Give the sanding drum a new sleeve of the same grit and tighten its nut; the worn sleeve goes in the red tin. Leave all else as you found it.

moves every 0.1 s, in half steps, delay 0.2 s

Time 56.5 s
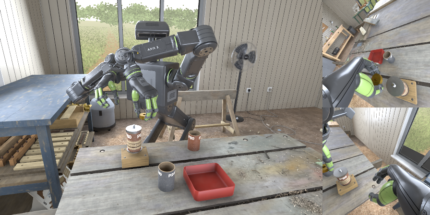C519 R445563443540585467436500423034t515522624i524572625m506571625r490540566l478539560e384568499 L485563409500600500424500565028t516475624i524433625m506431625r490457556l478458551e538499436

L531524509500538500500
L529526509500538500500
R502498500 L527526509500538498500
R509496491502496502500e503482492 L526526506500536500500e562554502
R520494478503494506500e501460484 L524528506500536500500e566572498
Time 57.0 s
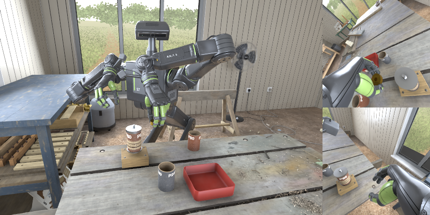C519 R445563443540585467436500423034t515522624i524572625m506571625r490540566l478539560e384568499 L494570411499600500452500588028t516475624i524433625m506431625r490457556l478458551e556506436

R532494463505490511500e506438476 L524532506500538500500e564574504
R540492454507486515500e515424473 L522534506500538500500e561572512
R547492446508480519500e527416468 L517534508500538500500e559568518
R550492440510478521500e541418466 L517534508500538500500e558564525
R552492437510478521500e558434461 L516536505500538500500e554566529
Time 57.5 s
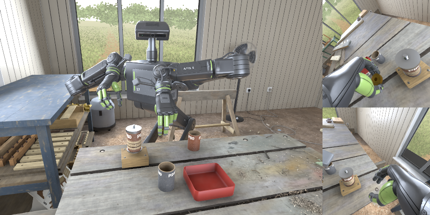C519 R451563435536590474442499418034t515522624i524572625m506571625r490540566l478539560e386555494 L501579412500600501485500599028t516475624i524433625m506431625r490457556l478458551e573523437

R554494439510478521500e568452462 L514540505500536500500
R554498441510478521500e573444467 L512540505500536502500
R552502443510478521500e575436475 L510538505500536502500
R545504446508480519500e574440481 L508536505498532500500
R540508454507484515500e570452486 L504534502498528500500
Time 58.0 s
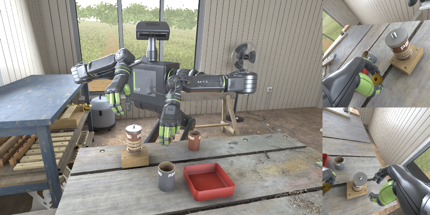C519 R465562418521597490460499408034t515522624i524572625m506571625r490540566l478539560e401538485 L505590413500600501520499598028t516475624i524433625m506431625r490457556l478458551e586539445

R529512467503488510500e555466491 L502532502500524500500
R520518478501492506500e539482496 L502530502500520500500
R509526491 L500526504500516500500
R502530500500498500500 L500524504500512500500
R500526502 L498520502t499488497
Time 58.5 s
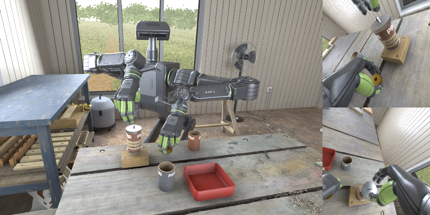C519 R474566407509600498473500404034t515522624i524572625m506571625r490540566l478539560e417526481 L506600413500600500545500590028t516475624i524433625m506431625r490457556l478458551e591546451

R498518502 L498516502
R500508502 L500508502
hold
R500500504m500501500
hold
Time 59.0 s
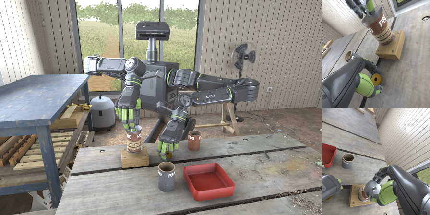C519 R474572406509600498474500403034t515522624i524572625m506571625r490540566l478539560e416529481 L506606413500600500549500587028t515475624i524433625m506431625r490457556l478458551e592547452

Rt500493500i500507500m501508500 L498498502t500491498i499502500m500506498
R496496504t500483500i500517500m501521500 Lt500498500i500501500m500502500
R491494505500502500500m501524500 Lt500501500i500499500m500499500
R493492505m500514500 Lt500503500i500497500m500497500
Rm499501500 Lt500505500i500494500m500495500
